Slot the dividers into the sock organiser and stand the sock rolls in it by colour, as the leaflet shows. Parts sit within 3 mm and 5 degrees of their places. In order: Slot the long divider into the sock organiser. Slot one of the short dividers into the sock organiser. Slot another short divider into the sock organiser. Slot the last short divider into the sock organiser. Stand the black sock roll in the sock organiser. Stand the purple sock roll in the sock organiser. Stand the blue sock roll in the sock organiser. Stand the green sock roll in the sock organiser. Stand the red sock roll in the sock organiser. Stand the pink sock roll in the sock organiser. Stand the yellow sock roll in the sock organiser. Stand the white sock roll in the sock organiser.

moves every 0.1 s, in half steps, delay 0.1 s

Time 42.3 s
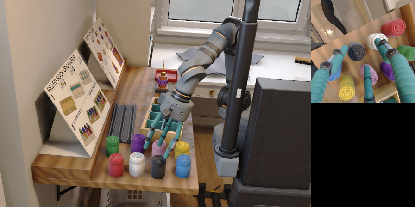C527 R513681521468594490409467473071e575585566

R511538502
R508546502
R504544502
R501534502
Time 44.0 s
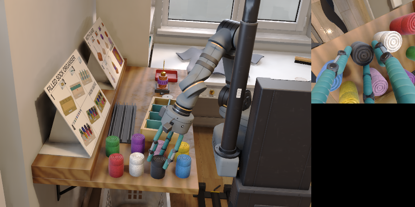C527 R515693522468594491410467473055e571586562

R498430501
R502408506500502500500
R502402518
R500414545500510500500
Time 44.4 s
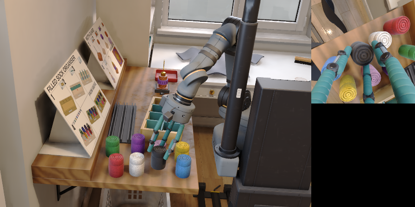C527 R515681523468594490410467473055e576584567

R501436575500520500500
R501464597500526500500
R503486608502528499500
R503498612502528499500
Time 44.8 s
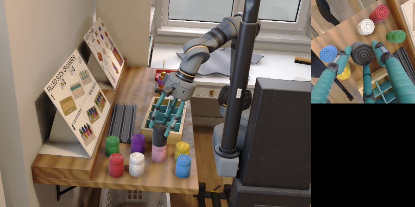C527 R515666537467594493407466484055e585583577

R502500610503528501500
R502500610503528501500
R503500612502528499500
R505500611502528499500
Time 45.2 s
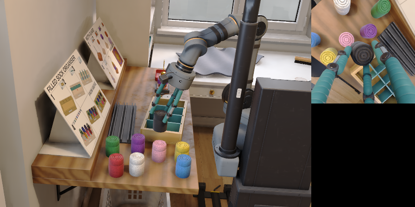C527 R515666564467594502406467506055e595583584

R504498609503528501500
R504498609503528501500
R502500610502526499500
R502500610500526500500
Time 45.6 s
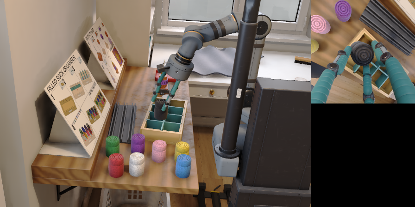C527 R516666588468594508409467526055e597583587

R504500609501528502500
R504500609503528501500
R504498609503528501500
R502500610503526501500
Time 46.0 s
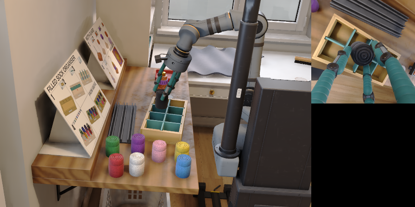C527 R517666612471595514416468544055e594583591

R502500610503526501500
R504498609503528501500
R503500605503526501500
R502512584503520501500
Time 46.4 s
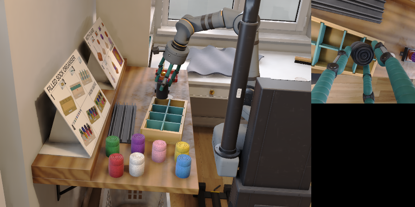C527 R517666636474595520427468560055e588585598

R499524558503512501500
R498518527
hold
R501498497501500502500
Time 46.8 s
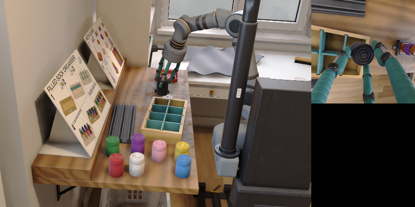C527 R517670647476594522431467565055e585587602

hold
hold
hold
hold
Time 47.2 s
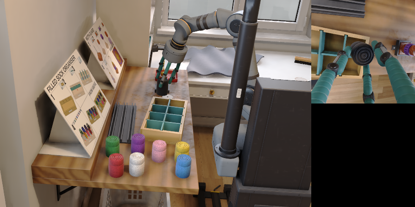C527 R517669646475594523431466565055e586587601

R500500500
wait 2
R499524498
R497548495
R495562496
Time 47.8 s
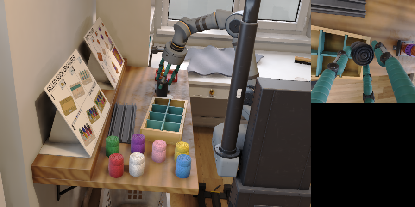C527 R517675646476594523431467565055e585587602

R499564498
R502556499
R502544499
R499532498
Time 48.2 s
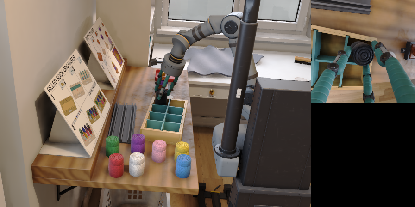C527 R517687646476594523432466565055e581589604

R499524498
R500512500
hold
hold
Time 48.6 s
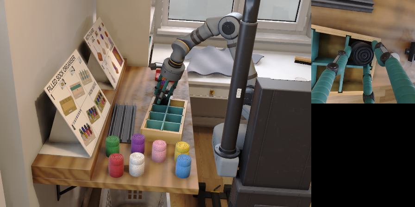C527 R517690646476594523432466565055e580590605

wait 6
R503502501
R503504501
R503506501500500500510
R502502499499500498509
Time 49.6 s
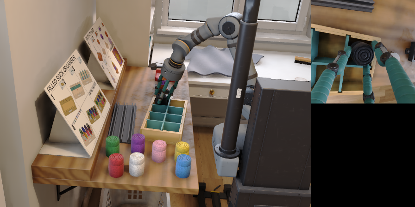C527 R517691646475594523432466565055e580590605

hold
R500498500500500500500
hold
hold
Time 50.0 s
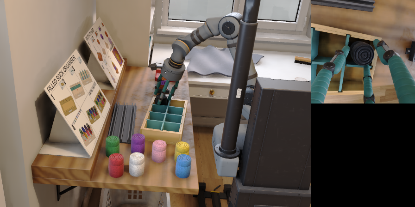C527 R517691646476594523431467565064e580590605

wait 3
R500470500
R498438494
R492426469500494500500
R485436443500486500508
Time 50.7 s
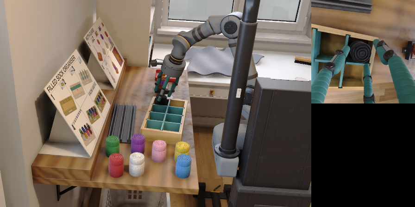C527 R517682645475594523431467564064e584587602

R477462420500480500500
R473488406500476500500
R471500400499476498500
R471500400499476498500
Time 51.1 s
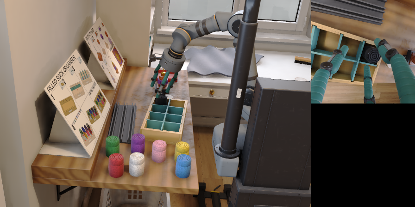C527 R512675627472594519422466553072e586585594

R473500399500476500500
R474502398500476500500
R473502399497476499500
R471500400497476499500
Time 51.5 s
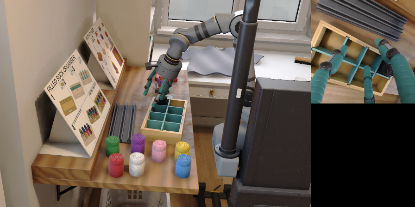C527 R506675604469594514414466537072e584584588

R473500399498474501500
R473500399500474500500
R473500399500476500500
R473502399497476499500
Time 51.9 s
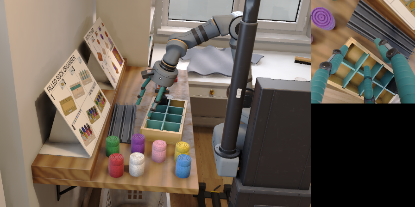C527 R501675582467594508408466521072e579584582

R474504400497476499500
R474508405498476501500
R481520426498484501500
R489530453
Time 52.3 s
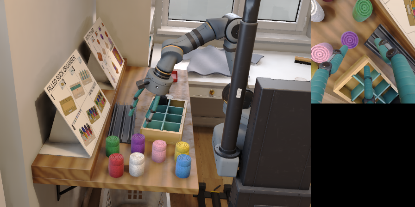C527 R495677561467594502406467505072e572585575

R496522479
R498506494
R500500500500498500500
hold
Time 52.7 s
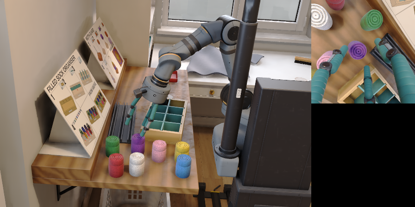C527 R494680557467594501406467504072e570586574

hold
R502520499
R503540498
R502548499
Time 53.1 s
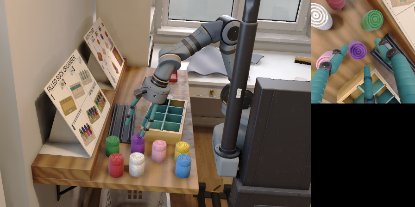C527 R495683557467594501406467503072e568587573

R500542500e484512501
R500532500
R503522501498500501476
R500514500
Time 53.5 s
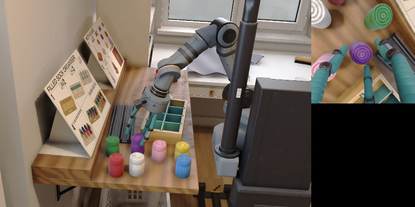C527 R494691557467594502406467503072e565589573

hold
hold
hold
hold
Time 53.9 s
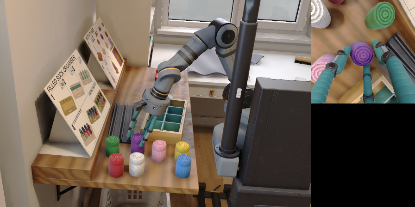C527 R495693557466594501406466504057e565589573

hold
hold
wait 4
R500468500
R501434502
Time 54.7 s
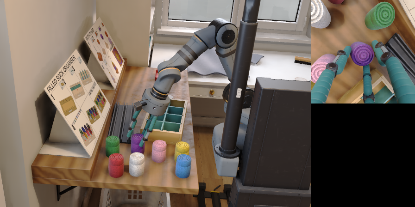C527 R495692557467594501406467504057e566588574

R503410505500502500500
R505404516
R512414540502510499500
R517434567502518499500
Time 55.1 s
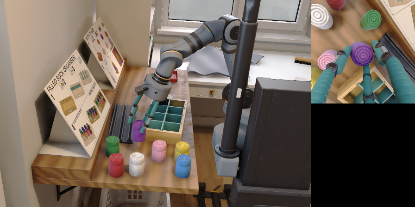C527 R495673559466594501406466505057e575585577

R524462589500524500500
R529484600500526500500
R531496604502526499500
R528500603502526499500
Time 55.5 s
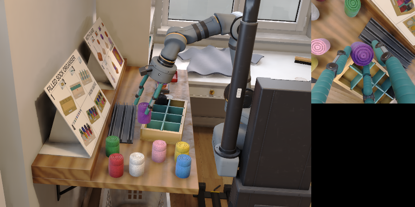C527 R501666579467594507408466521057e583584583

R528502603502526499500
R530500602500526500500
R530498602500526500500
R530498602502526499500
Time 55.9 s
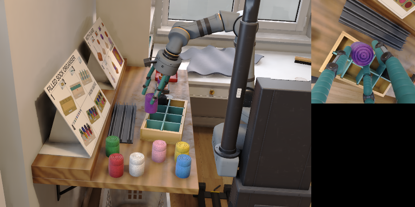C527 R507666601469594513414467539057e588584588

R530500602502526499500
R529504598503524501500
R524514578503516501500
R515522552502510499500
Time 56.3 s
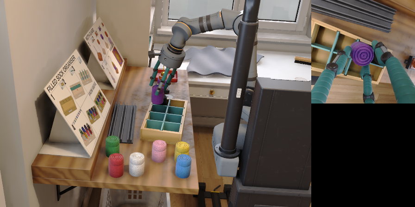C527 R512666620472594518421467552057e589584592

R506518525
hold
R500498500501500502500
hold
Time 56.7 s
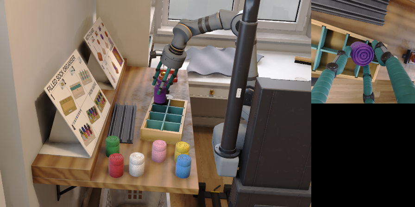C527 R514670627473594520424467555057e589585594

R500500500
hold
hold
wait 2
R501524497
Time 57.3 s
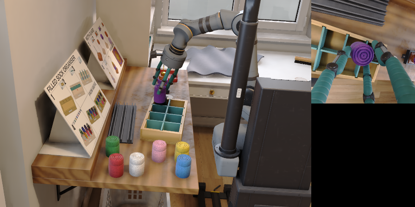C527 R514669627473594520424466555057e589584594

R501548497
R499562498
R499564498
R500556500
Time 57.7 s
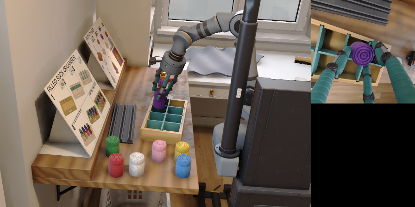C527 R514680627473594520424466556057e585586596

R500544500
R502532499
R502522499
R502512499
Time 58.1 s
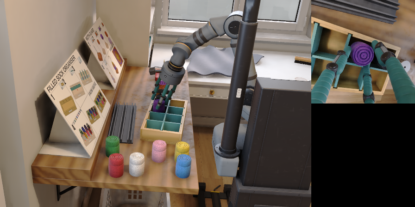C527 R514689627473594520424466556057e581587597

hold
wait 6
R498502501
R499504503
R499504503
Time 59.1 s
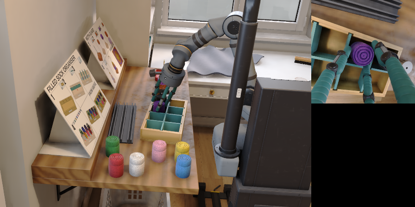C527 R514690627473594520424466556057e581587597

R500504500499500498510
R500502500499500498508
R500502500500500500500
hold
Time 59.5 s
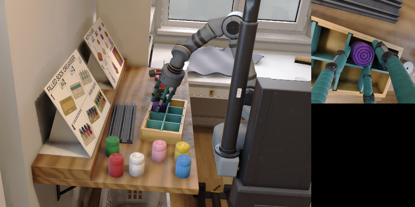C527 R514691627473594519424467556064e581587598

hold
hold
hold
hold
R500466500
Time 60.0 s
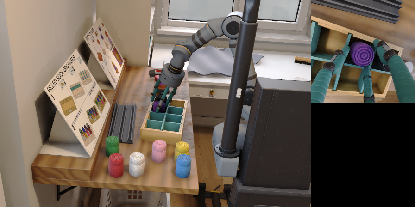C527 R514691627473594520424467556065e581587598

R501436494500498500500
R508426469500488500500
R512438440500476500507
R515462416501464497500
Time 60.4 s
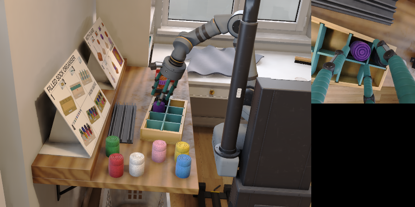C527 R515678623471594518421466551065e590584593

R520488402501456497500
R520500394499454498500
R522502393499456498500
R522502393498456497500
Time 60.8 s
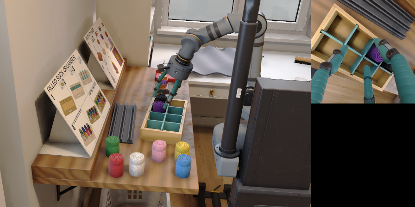C527 R519675602468594510409466523072e599583589

R522502393498454497500
R523500392496454498500
R523500392496454498500
R523502392499454498500
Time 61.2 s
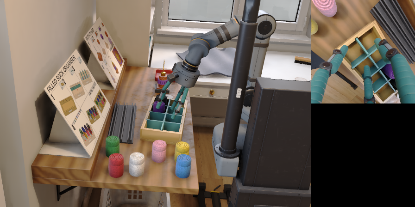C527 R524675579467594498406467492072e603583588

R522502393499454498500
R523500392498454497500
R523500392498454497500
R523502392497454499500
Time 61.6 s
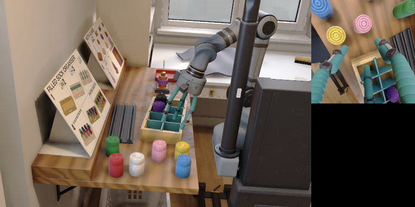C527 R529675556470595488414468461072e601583588

R523502392497454499500
R524504394498454497500
R522508398498456497500
R517522420499470498500
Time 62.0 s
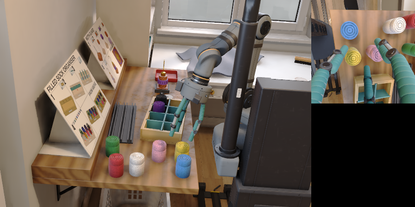C527 R535676534477595479431469434072e593583583

R511530447497486499500
R508522476497496499500
R505508492
hold
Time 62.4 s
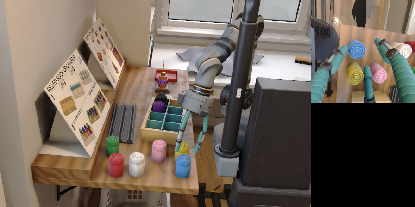C527 R537680524479595477438469428072e589583580

R500500500
R500504500
R502520503
R505538504
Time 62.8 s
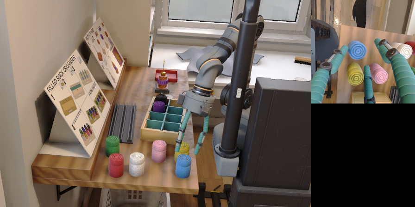C527 R537681524479595476438468428072e588583579

R505544504
R503540501
R500532500
R500524500500500500476
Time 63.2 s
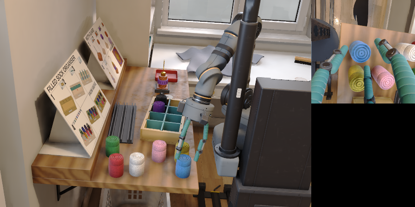C527 R538690525479595476438469428072e585583576

R501514502
hold
R500500500
hold
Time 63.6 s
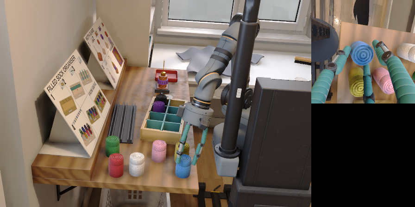C527 R538693525479595476438469428056e584583575

hold
hold
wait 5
R500466500
R499432503
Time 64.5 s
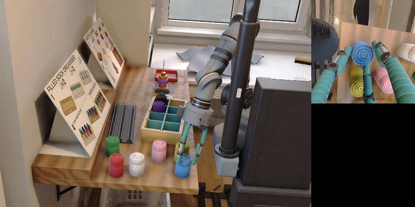C527 R538693525479595476438469428056e584583575

R498408508
R494404516500502500500
R487416539502518499500
R478436566502534499500
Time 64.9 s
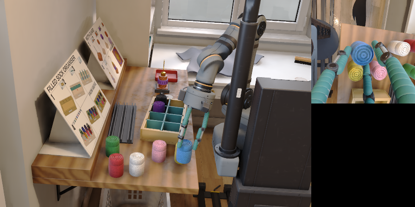C527 R537672528479595476437468429056e594583585

R472464589500544500500
R468486602500550500500
R467496607500552500500
R467500607503552501500
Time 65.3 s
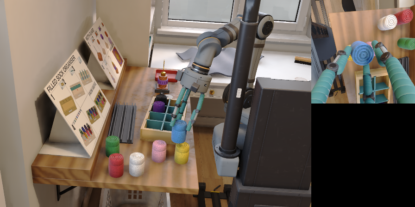C527 R531666547473595484417468454056e602583588

R468500606503552501500e506496506
R467500607503552501500e500498507
R469500608501550502500e496500505
R468500606501550502500
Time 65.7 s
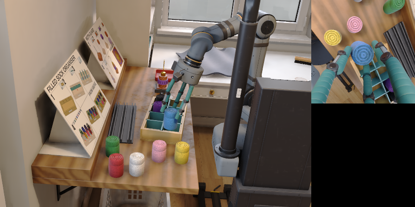C527 R524666567470595494406470484056e602583589

R468500606501550502500
R469500608503550501500
R469500608503550501500
R469502600503548501500
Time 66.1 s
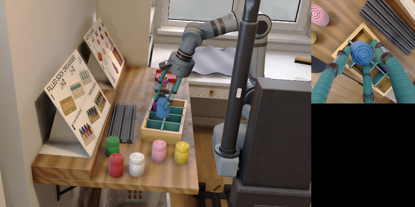C527 R517666590470595505407470520056e598583590

R475512580501536502500
R484522556504522502500
R492516529504510502500
hold
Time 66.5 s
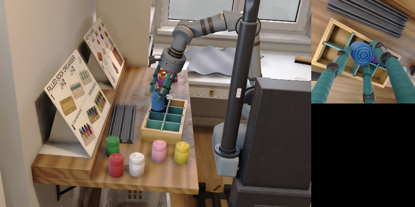C527 R512669608473595515416469544056e590585592

R500500500500500500500
hold
hold
hold
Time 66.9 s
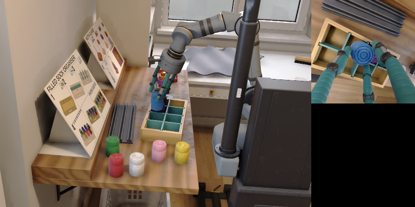C527 R512669609472595515416469545056e590585592

hold
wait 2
R501526497
R501554497
R501568497
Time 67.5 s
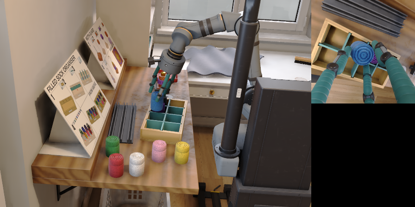C527 R512673608473595515416469545056e588586593

R502568499
R502556499
R500542500
R500530500
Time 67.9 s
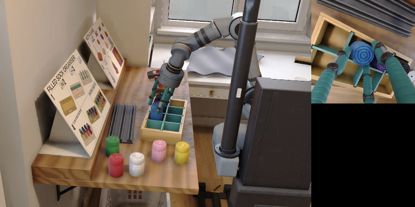C527 R512686608472595515416469545056e583588593

R500524500
R500514500
R500504500500500500510
R500502500500500500508
